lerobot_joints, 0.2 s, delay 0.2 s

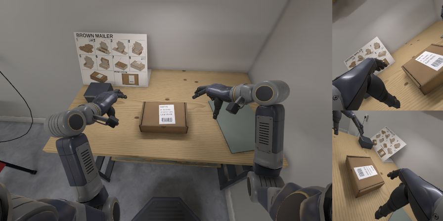R joints 39 32 -32 111 50 -93 -17, 480 -161 1027, 10 19 -98, 78 59 20, 96, tips 15 -12 123, 24 106 124, 7 106 125, -10 41 66, -21 39 59. L joints -12 11 25 126 20 -84 -16, 470 189 1017, 32 -15 -94, -93 16 -34, 96, tips 15 12 123, 21 -105 124, 4 -106 125, -13 -107 122, -27 -101 104. Torso joints 619. Base. Head 0 52. Camera 108 0 1473, 62 0 -79, 0 -100 0
{"right_j1.pos": 39.3, "right_j2.pos": 31.9, "right_j3.pos": -32.0, "right_j4.pos": 111.0, "right_j5.pos": 50.4, "right_j6.pos": -93.1, "right_j7.pos": -17.3, "right_grip.pos": 100, "right_thumb_x.pos": 15.1, "right_thumb_y.pos": -12.5, "right_thumb_z.pos": 122.9, "right_index_x.pos": 24.1, "right_index_y.pos": 105.8, "right_index_z.pos": 124.3, "right_middle_x.pos": 6.7, "right_middle_y.pos": 106.5, "right_middle_z.pos": 125.4, "right_ring_x.pos": -9.6, "right_ring_y.pos": 40.6, "right_ring_z.pos": 66.1, "right_little_x.pos": -21.2, "right_little_y.pos": 38.8, "right_little_z.pos": 59.3, "left_j1.pos": -12.2, "left_j2.pos": 10.7, "left_j3.pos": 25.2, "left_j4.pos": 126.5, "left_j5.pos": 20.4, "left_j6.pos": -84.0, "left_j7.pos": -16.1, "left_grip.pos": 100, "left_thumb_x.pos": 15.0, "left_thumb_y.pos": 12.1, "left_thumb_z.pos": 122.9, "left_index_x.pos": 20.9, "left_index_y.pos": -105.4, "left_index_z.pos": 124.1, "left_middle_x.pos": 4.1, "left_middle_y.pos": -105.9, "left_middle_z.pos": 125.3, "left_ring_x.pos": -12.7, "left_ring_y.pos": -106.7, "left_ring_z.pos": 121.9, "left_little_x.pos": -27.4, "left_little_y.pos": -101.5, "left_little_z.pos": 103.8, "t1.pos": 619.0, "forward.pos": 0.0, "left.pos": 0.0, "turn_left.pos": 0.0, "pan.pos": 0.0, "tilt.pos": 51.9}

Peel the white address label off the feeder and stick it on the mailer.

{"done": true}
